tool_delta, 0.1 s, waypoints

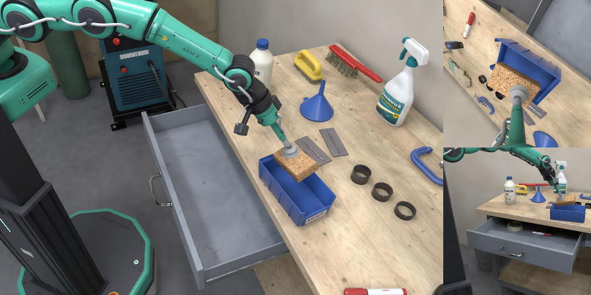R 192 697 645, 55 83 -12, -71 54 46, 0. Camera 967, 0 72 69, 100 -1 0

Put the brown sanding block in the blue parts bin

R503511514498501501500
